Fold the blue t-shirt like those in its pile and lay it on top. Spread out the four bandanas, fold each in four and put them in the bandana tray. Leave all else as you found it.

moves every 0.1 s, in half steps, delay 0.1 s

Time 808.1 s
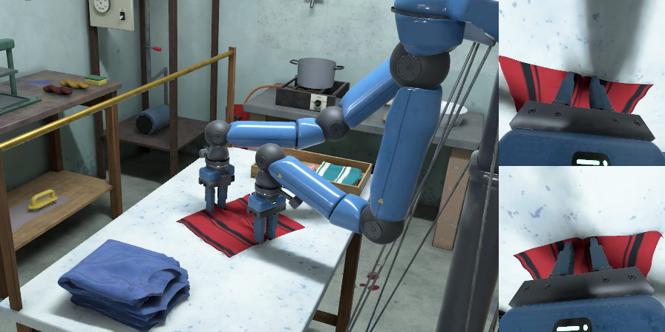C523 R484689612499600501575500566032e564621616 L520690571500600500425500434031e582647524

hold
L500508500500500500500
hold
R501510502499500498495 L499508498500500500495
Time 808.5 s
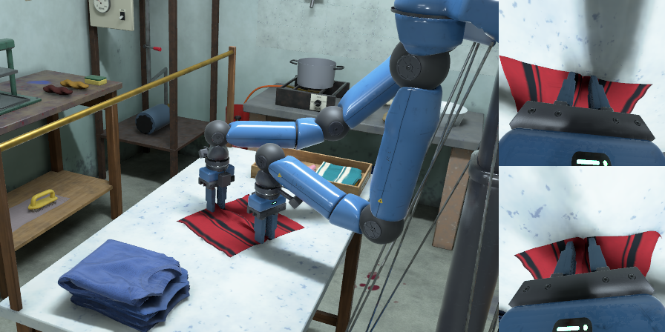C523 R484689612499600500575500566027e563621616 L520690571500600500425500434027e581647524

hold
hold
R503510501500500500500
R503510501500500500496 L499508498497500499495
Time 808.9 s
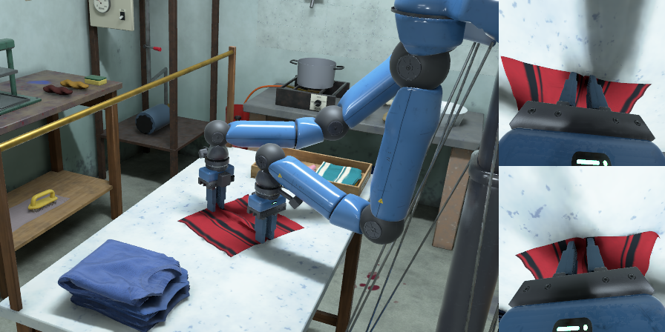C523 R484689612499600500575500566022e563621616 L520690571500600500425500434023e582647524

hold
L499508498500500500500
hold
R500510500499500498494 L499508498500500500495
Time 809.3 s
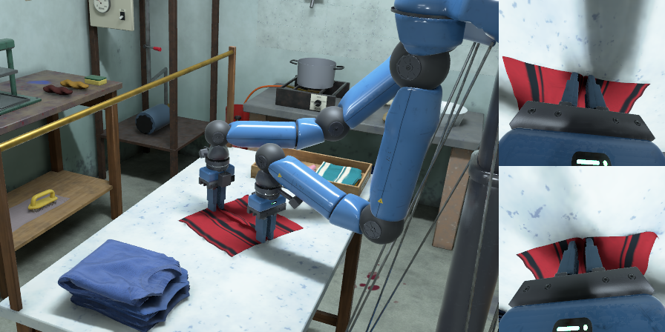C523 R484689612499600500575500566019e564621616 L520690571500600500425500434018e582647524

hold
hold
hold
R502510499500500500496 L499508498499500498496
hold
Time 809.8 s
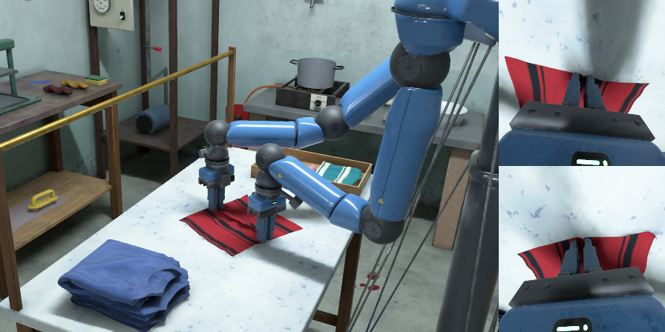C523 R484689612500600500575500566013e563621616 L520690571500600500425500434014e582647524

hold
hold
R502510499499500498497 L500508500498500501497
hold
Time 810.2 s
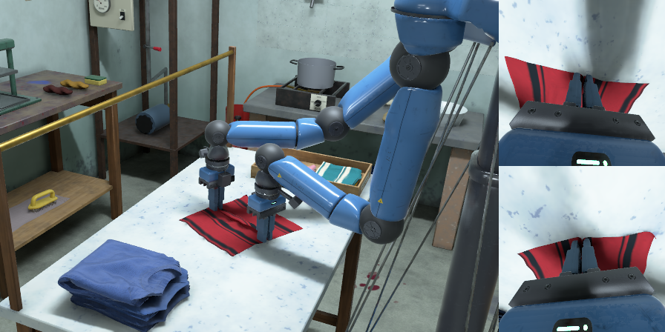C523 R484689612499600500575500566003e563621616 L520690571500600500425500434004e582647524

R500510500500500500505
hold
R500508500499500498495 L499508498500500500495
hold
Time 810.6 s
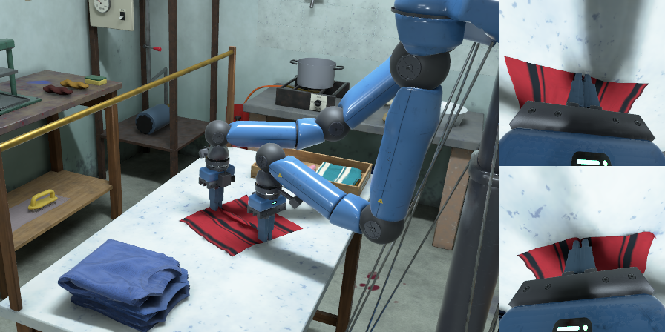C523 R484689612499600500575500566005e564621616 L520690571499600500425499434002e582647524

hold
hold
hold
hold
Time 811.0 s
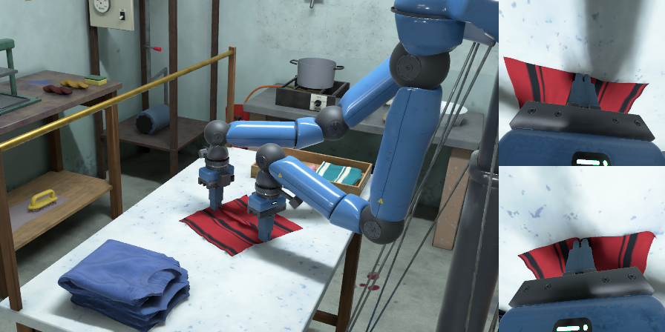C523 R484689612500600500575500566002e563621616 L519690571499600500425499434002e582647524

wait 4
R501500502 L500500500500498500500
R500490500498498501500 L502488499
R497474499497498503500 L503472501500500504500
R498460501497500503500 L503462501499500507500
R501454502496500506500 L503454501497500510500
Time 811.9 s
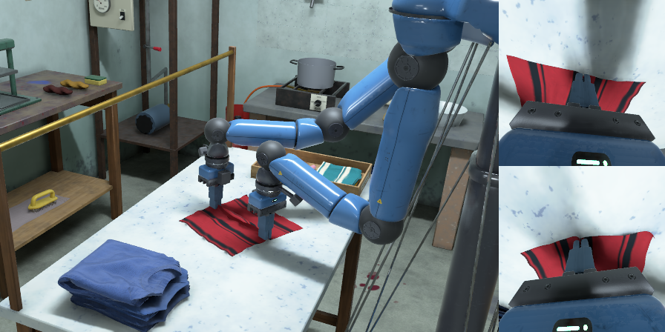C523 R483686612498600499574502567002e565623617 L520686571497600500426498433002e582647523

R501452502492500507500 L500450500497500514500
R499450503491504510500 L495450498497502519500
R500450506490508513500 L490450497496506521500
R504454509488510513500 L488452496496508523500
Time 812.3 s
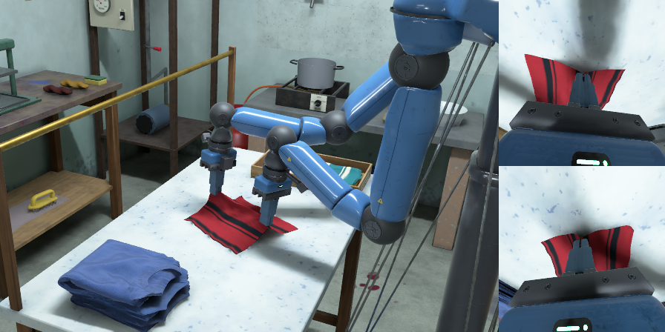C523 R483676612492600494575510566002e568625618 L519676571487599498426489434002e583647523

R505454511488512513500 L486454497495510526500
R503458512488514513500 L483458496492512523500
R503462512488516513500 L481462495491512519500
R503468512490516513500 L479468496490512513500
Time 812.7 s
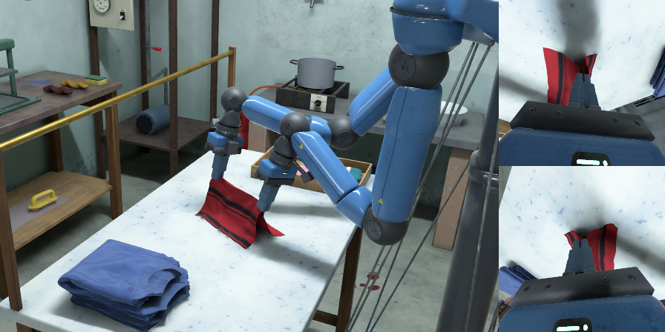C523 R484665615481597487579523557002e573629621 L516665570470595496424473441002e584647523

R503472514492514512500 L478470498489512509500
R503472514494516511500 L476472499489514509500
R503474514494518511500 L474474500486516508500
R503476514495520513500 L470476500485518506500
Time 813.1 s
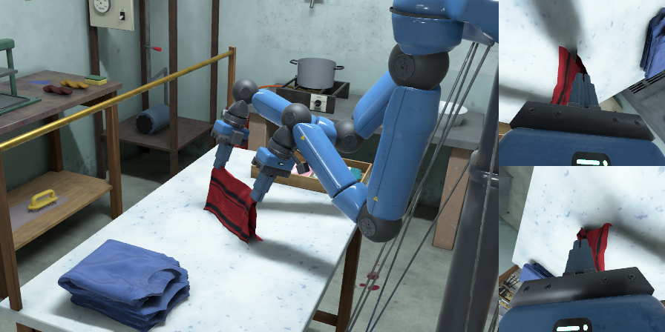C523 R485659618470594484582535545002e577632623 L511659570461592492421462451002e581647526

R504480516496520510500 L468478500487520505500
R503484514495520509500 L470482500489520505500
R503488512497518508500 L474488500491518504500
R502492510499512507500 L478492500493512503500
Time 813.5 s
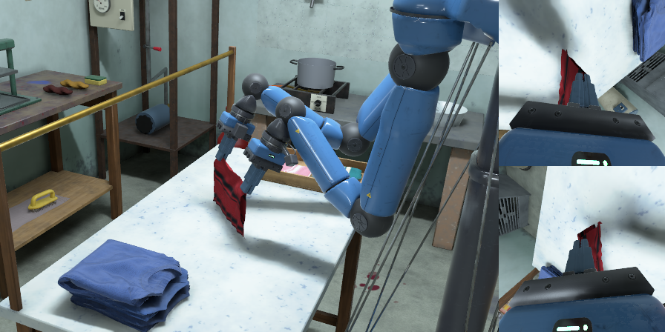C523 R486654621460590485585543531002e582635624 L504654570456589489417455467002e577646530

R503494507500508504500 L485494500494508502500
L494498500496506502500
R500500500500502500500
L500500500
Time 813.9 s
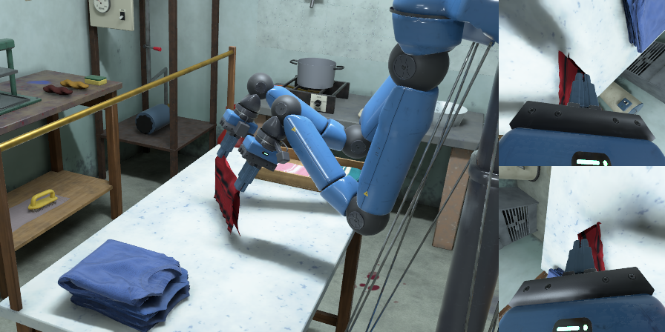C523 R486653623455589488585546524002e584636624 L501653570454588488416452476002e575646531

hold
hold
hold
hold
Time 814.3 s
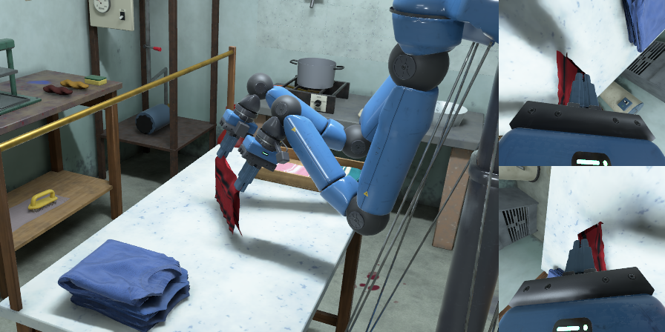C523 R486653623456589488585546524002e584636624 L501653570454588488416452476002e575646531

hold
hold
hold
hold
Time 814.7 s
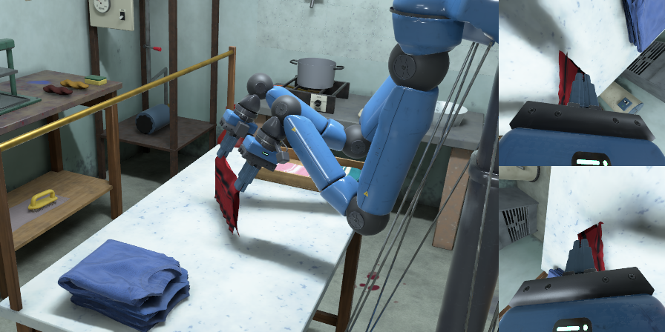C523 R486653623456589488585546524002e584636624 L501653570454588488416452476002e575646531

hold
hold
hold
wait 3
R504504500 L504504500
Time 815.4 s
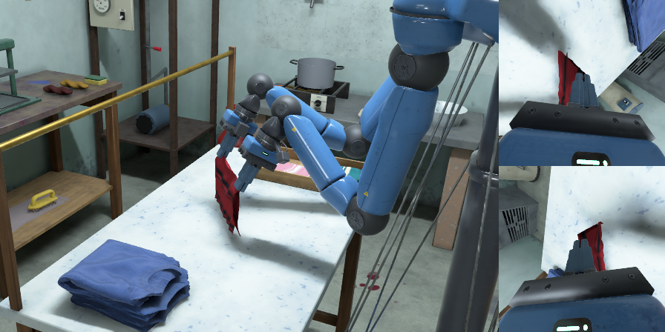C523 R486653623456589488585546524002e584636624 L501653570454588488416452476002e575646531

R510510503 L509510501
R515516505 L514516503497500499500
R519520505499500503500 L519522505
R525524507 L525524509499500498500
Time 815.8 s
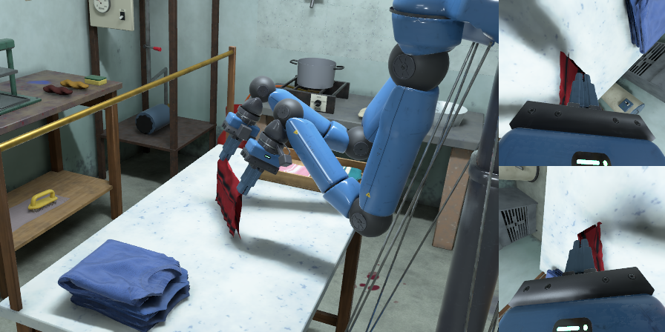C523 R489656623455589488585546524002e586637624 L503656570454588487415452476002e577646530

R530524509 L530522509
R534522510 L534520510
R536518509 L536518509
R536518509 L536520509
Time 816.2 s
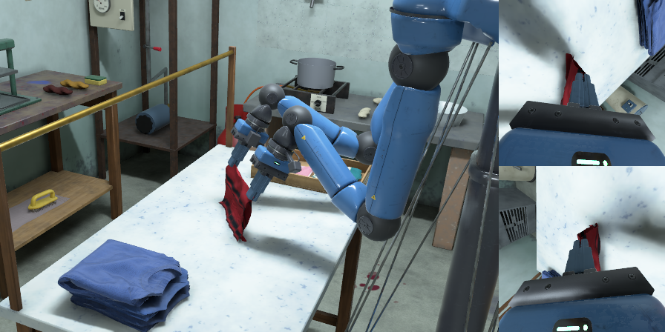C523 R495661625455588487585547524002e594641624 L510661572455588487415453476002e581647527

R534520510 L534520510
R532522510 L533522508
R532524509 L532524509
R532524509 L532526509
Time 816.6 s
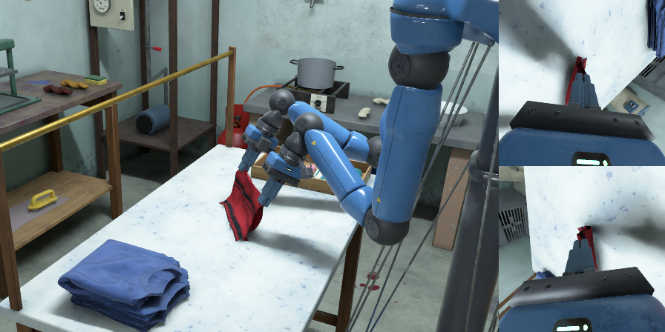C523 R503665627455588487585547524002e602644624 L518665574455588487415453476002e585647523

R532526509 L532526509
R532526509 L532526509
R532526509 L532526509
R529528508 L530526509
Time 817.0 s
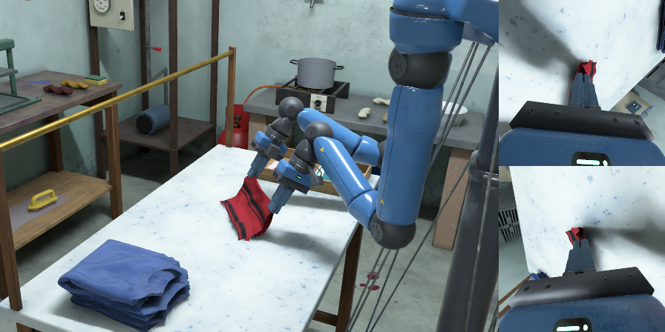C523 R510671629455588487585547524002e610646623 L525671576455588487415453476002e587647519

R529528508 L529528508
R530528509501500497500 L529528508501500497500
R529528508 L529528508
R529526508501502497500 L530528509500500496500
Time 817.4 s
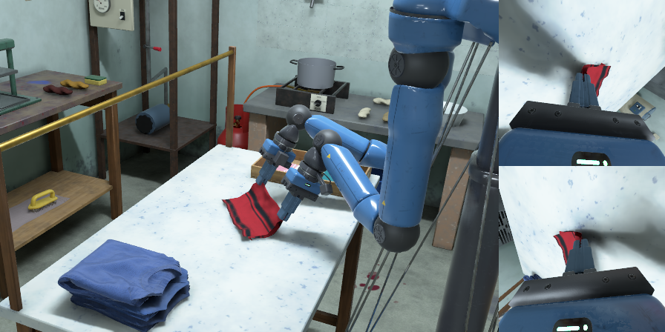C523 R517678631456589488585546524002e617647622 L531678578455589487415454476002e588647516

R532526509500502496500 L532526509500502496500
R532524509502500495500 L532522509502502495500
R532522509502500495500 L532520509501500493500
R530518509502500495500 L532518509501500491500
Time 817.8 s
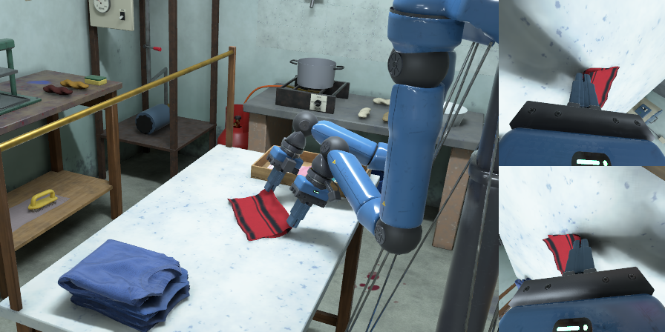C523 R524683633458590489587543524002e623647621 L538683580458590488413457476002e589647513

R527514508501500493500 L527514508503500490500
R522510506 L519510505503500492500
R514508503500500496500 L514508503502500495500
R507504501
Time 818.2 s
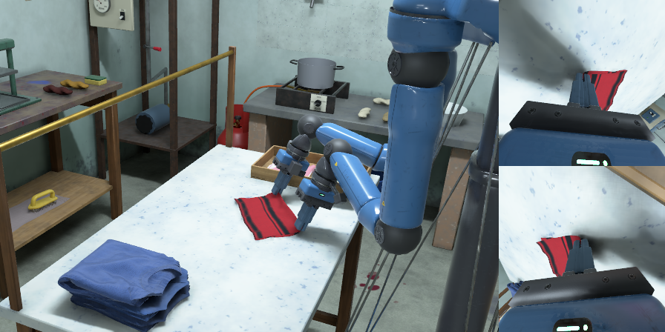C523 R529686635462592489588540525002e627647620 L543686582464593490411462475002e589647513

L503500501499500498500
hold
L500500500
R500498500500500500512 L500500500500500500512
R502498499499500498500 L500500500504500500500
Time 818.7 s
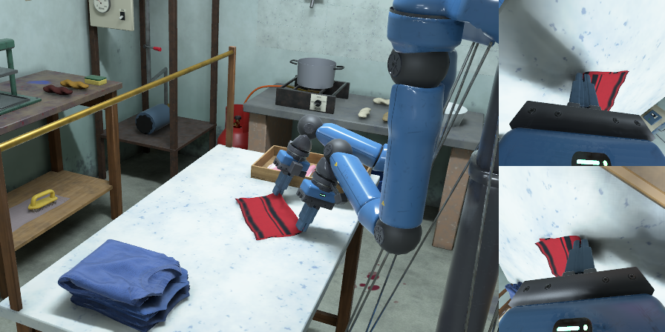C523 R529687635463592490589539525002e627647620 L544687582465593489410463475002e589647513

R502500499498500496522 L500498500509500501522
R503500501500500494500 L504498498507500497500
R505500502501500491508 L505500502503500492524
R510500503504500488500 L510502504504502488500
